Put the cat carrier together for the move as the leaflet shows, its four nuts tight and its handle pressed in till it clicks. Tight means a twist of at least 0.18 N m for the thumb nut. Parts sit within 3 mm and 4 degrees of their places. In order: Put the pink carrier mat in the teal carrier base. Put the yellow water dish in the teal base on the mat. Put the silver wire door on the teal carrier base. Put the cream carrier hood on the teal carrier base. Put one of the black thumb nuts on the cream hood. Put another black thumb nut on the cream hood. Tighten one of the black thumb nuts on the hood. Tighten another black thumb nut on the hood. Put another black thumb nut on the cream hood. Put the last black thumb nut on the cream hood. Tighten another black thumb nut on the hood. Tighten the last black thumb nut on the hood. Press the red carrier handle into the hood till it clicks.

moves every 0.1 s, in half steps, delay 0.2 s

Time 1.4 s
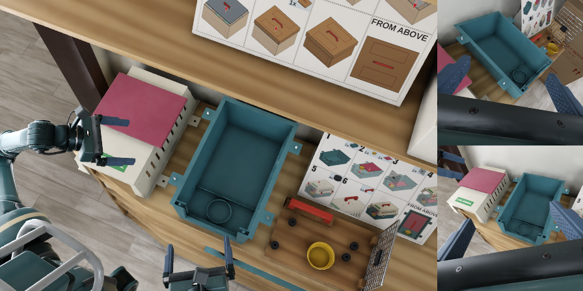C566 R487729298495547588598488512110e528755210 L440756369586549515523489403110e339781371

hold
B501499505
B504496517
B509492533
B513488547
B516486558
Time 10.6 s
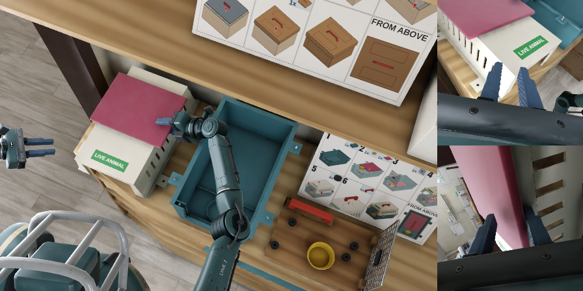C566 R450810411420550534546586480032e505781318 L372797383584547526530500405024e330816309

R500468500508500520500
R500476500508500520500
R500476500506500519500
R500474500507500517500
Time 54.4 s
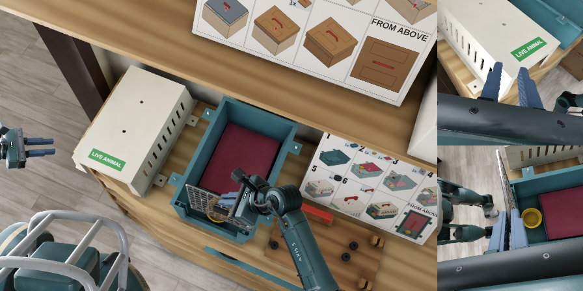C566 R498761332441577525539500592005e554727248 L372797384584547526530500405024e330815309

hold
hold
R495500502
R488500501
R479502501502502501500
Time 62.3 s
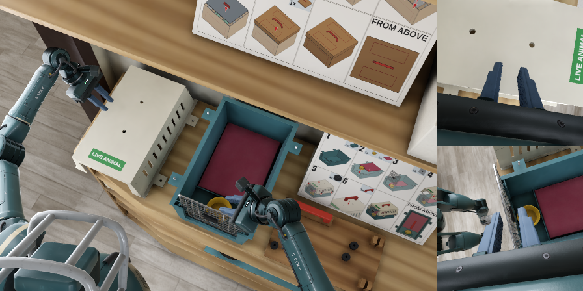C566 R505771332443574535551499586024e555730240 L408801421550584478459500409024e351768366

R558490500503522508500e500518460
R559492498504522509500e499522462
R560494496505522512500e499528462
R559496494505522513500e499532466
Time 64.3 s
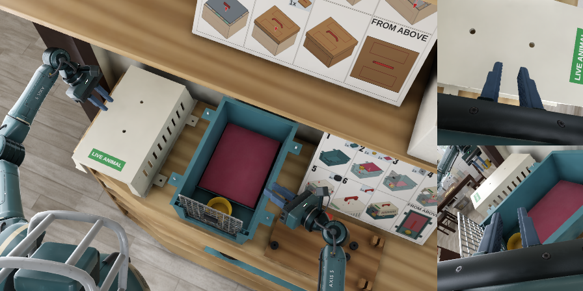C566 R528783351426524563566539564024e555779245 L408801421550584478459500409024e351768366

R409508562496478498500e492494592
R407506557497476492500e489480593
R406508554497476487500e485472593
R408510550497478483500e480468590
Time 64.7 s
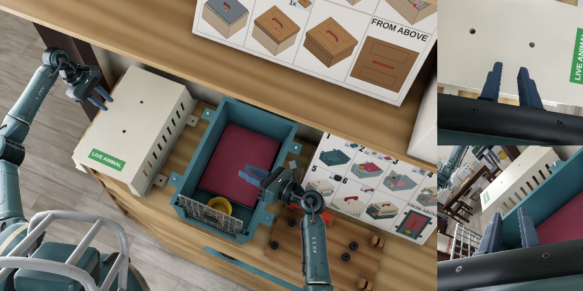C566 R509785366416525549555541573024e554778266 L408801421550584478459500409024e351768366

R412510546499478479500e476456589
R423510538499480475500e473448581
R429510534499480470500e468440578
R440512531500482469500e465440565
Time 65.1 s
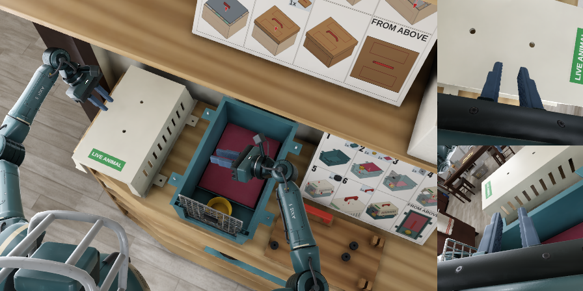C566 R489787376414538533547535581024e548769285 L408801421550584478459500409024e351768366

R454510526502486470500e466442555
R465508525503488468500e467440548
R475508523503490468500e464438540
R485504522504492470500e466440532
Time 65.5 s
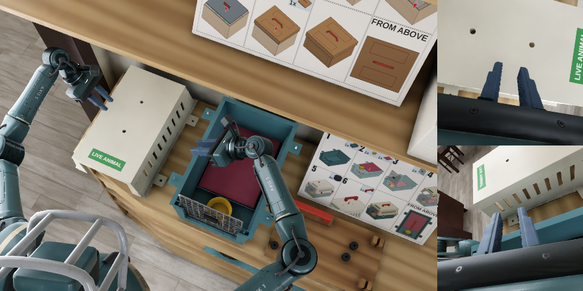C566 R477790383421557523543524587024e540755299 L408801421550584478459500409024e351768366

R492500521504492470500e464444527
R497498519504494473500e468456524
R501496516505496476500e471456517
R505496513504498479500e476462513
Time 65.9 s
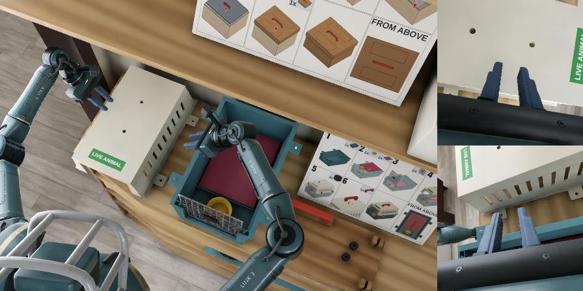C566 R474790387435574520541512590024e533744305 L408801421550584478459500409024e351768366

R505496512503498481500e477468511
R504496509503498486500
R504496509503500490500
R504498506502500492500
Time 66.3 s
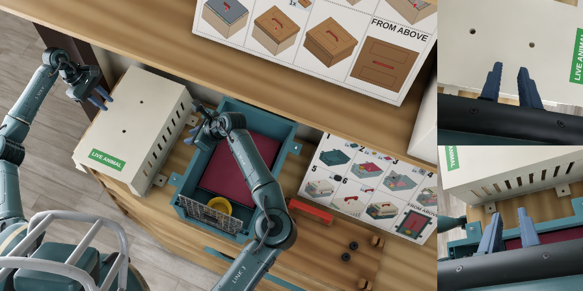C566 R475789390447582521541503591024e528737308 L408801421550584478459500409024e351768366

hold
hold
hold
B501502500
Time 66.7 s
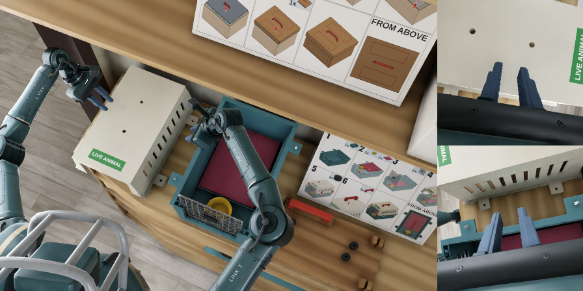C566 R475789391451584522541500591024e527736308 L408801421550584478459500409024e351768366

B503509500
B505517499
B508524499
R497500501 B510528499
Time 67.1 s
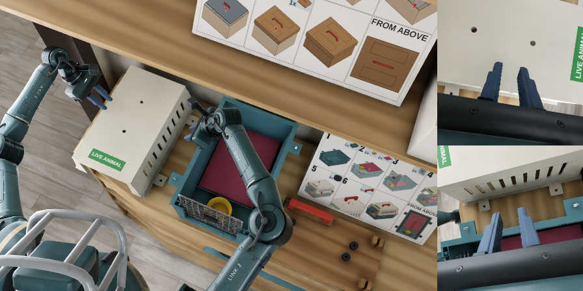C566 R473789393450584522541500591024e524736310 L406801423550584478459500409024e348768368

B510530499
B509529499
B508525500
B507519500
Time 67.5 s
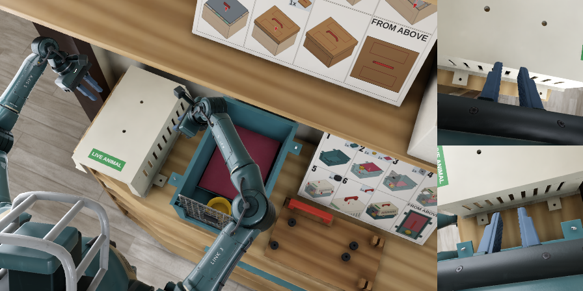C566 R463789402451584522541500591024e514736319 L396801433550584478459500409024e339768377

B504512499
hold
hold
hold
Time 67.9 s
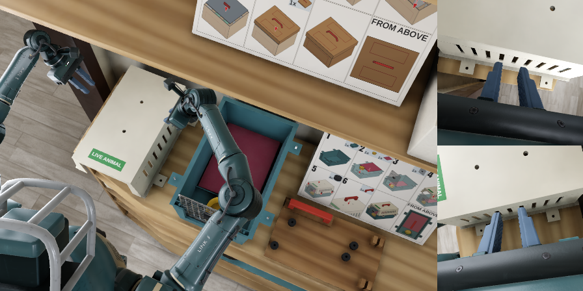C566 R458789407451584522541500591024e510736323 L391801437550584477459500409024e334768382

hold
hold
hold
L500500500
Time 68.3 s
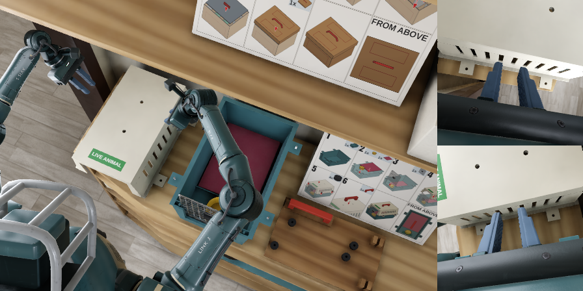C566 R459789406451584522541500591024e510736323 L392801437550584478459500409024e334768381

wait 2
R500518500 L503514499
R497540501 L504532497
R497564501 L506550496
R495580502500498500500 L509562496500498500500
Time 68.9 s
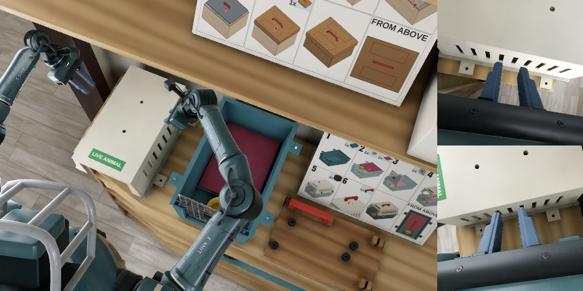C566 R459791406451584522541500591024e510738323 L392803436550584478459500409024e334770381

R495590502 L510568494
R495586502 L510564494500498500500
R492574503 L513552493
R488560505 L515538492
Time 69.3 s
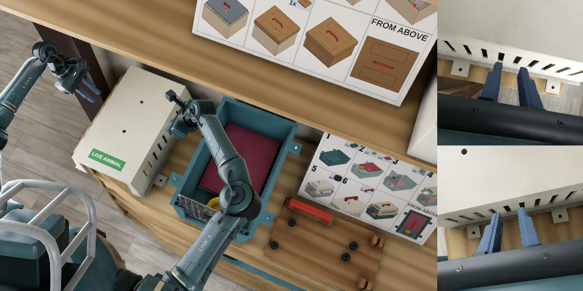C566 R458809407450584522540500591024e509748326 L394817435550584478460500408024e334776380

R488540505 L513526495
R489524504 L511518496
R494510504 L504508497
L501502498
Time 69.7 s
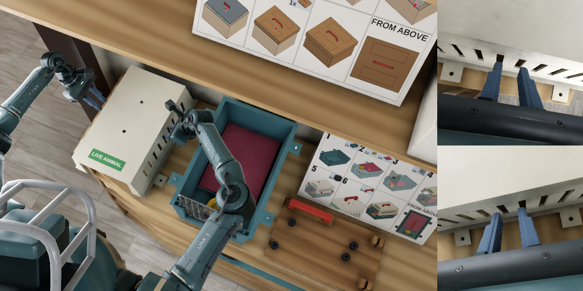C566 R455820408450584522540500591024e507754328 L396825434550584478460500408024e335778379

hold
hold
R499500502 L503500499
R500502504 L505504498
R496508504 L508510497
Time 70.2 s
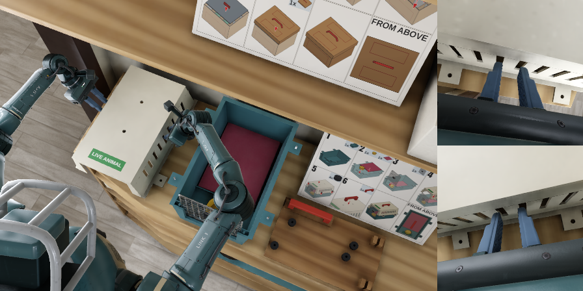C566 R455821409450584522541500591024e506754328 L397825433550584478460500408024e335779379

R491514504 L511516496
R488518505 L511518496
R488520505 L509520496
R486520506 L511520496
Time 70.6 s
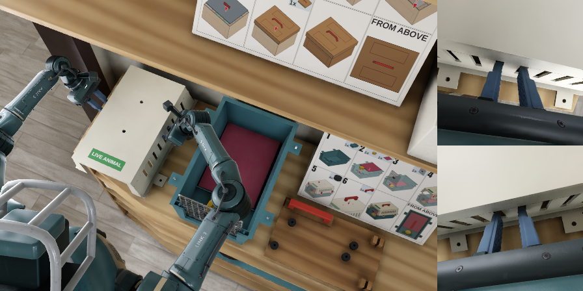C566 R454824410451584522541500591024e505756329 L399828433550584478460500408024e336780379

R484520505 L512518495
L510512494
hold
hold
